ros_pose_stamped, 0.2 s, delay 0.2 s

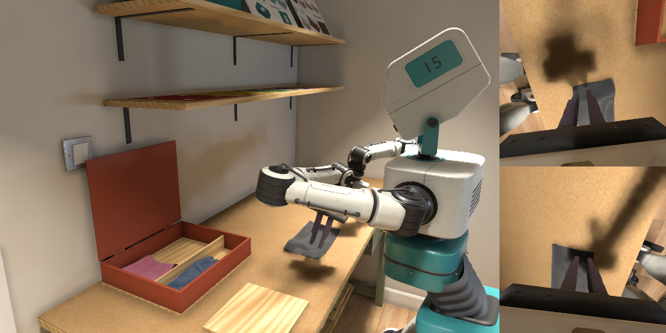R 393 -137 58, 25 14 -96, -94 -18 -27, 19. L 345 108 59, 28 -4 -96, 95 18 27, 19. Base. Camera -179 1092 596, 62 -75 -25, -77 -63 -1
right_pose: {position: {x: 0.3934, y: -0.1369, z: 0.0581}, orientation: {x: -0.768, y: 0.624, z: -0.053, w: 0.135}}
right_gripper: {position: 0.0189}
left_pose: {position: {x: 0.3454, y: 0.1081, z: 0.0588}, orientation: {x: 0.635, y: 0.759, z: 0.077, w: 0.121}}
left_gripper: {position: 0.0190}
base: {forward: 0.0000, left: 0.0000, turn_left: 0.000}

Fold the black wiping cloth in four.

right_pose: {position: {x: 0.3914, y: -0.1373, z: 0.0747}, orientation: {x: -0.769, y: 0.626, z: -0.044, w: 0.124}}
left_pose: {position: {x: 0.3440, y: 0.1084, z: 0.0752}, orientation: {x: 0.635, y: 0.761, z: 0.067, w: 0.115}}
